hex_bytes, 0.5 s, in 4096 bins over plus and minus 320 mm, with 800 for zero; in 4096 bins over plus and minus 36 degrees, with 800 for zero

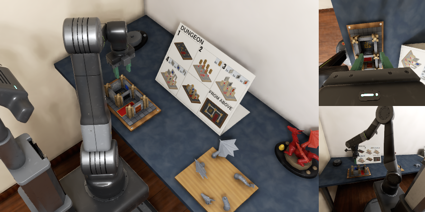R -165 1121 1064, 0 100 0, 76 0 65, 50. Base. Camera 1271, -1 79 62, 100 1 0

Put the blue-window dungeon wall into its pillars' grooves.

7FC77374B8008008008C7800800800
